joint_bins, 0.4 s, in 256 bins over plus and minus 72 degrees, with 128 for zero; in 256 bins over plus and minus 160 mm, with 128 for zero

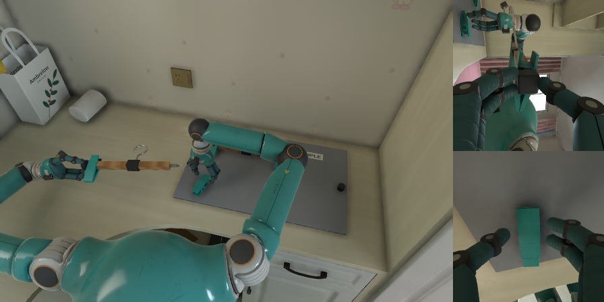R joints 126 57 -73 107 101 -93 -166, 488 -76 54, 0 0 -100, -42 -91 0, 43, tips 0 -31 145, 12 30 147, -12 29 146. L joints 5 95 14 98 17 84 -109, 413 310 178, 0 -97 24, 0 24 97, 21, tips 0 19 145, 12 -19 146, -12 -19 146. Torso joints 269. Base. Camera -222 -209 987, 67 5 -74, 6 -100 -1

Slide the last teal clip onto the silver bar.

126 127 125 129 125 132 128 61 128 132 128 128 123 128 128 123 128 129 128 127 128 128 128 128 11 128 128 128 128 128 128 128 128 128 129 128 128 128
